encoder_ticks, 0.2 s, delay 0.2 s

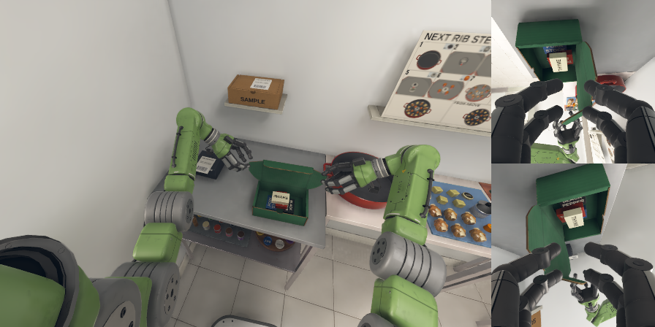R joints 21 18 60 26 110 -146 -111, 591 -199 205, 7 76 -64, -97 20 14, 26, tips 19 -21 147, 18 21 147, -18 21 147, -18 -22 147. L joints 10 24 51 32 99 -136 -130, 628 109 210, 4 -72 -69, 99 -6 12, 23, tips 18 20 146, 18 -20 147, -18 -20 147, -18 20 146. Torso joints 781. Base. Camera 113 15 749, 68 12 -72, 18 -98 0
2292,2254,2732,2345,3305,390,789,26,19,-21,147,18,21,147,-18,21,147,-18,-22,147,2159,2325,2630,2417,3179,503,570,23,18,20,146,18,-20,147,-18,-20,147,-18,20,146,781,0,0,2048

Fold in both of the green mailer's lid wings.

2264,2437,2522,2347,3266,452,590,26,19,-21,147,18,21,147,-18,22,147,-18,-22,147,2153,2493,2477,2310,3190,549,524,24,18,20,146,18,-19,147,-18,-20,147,-18,21,147,781,0,0,2048
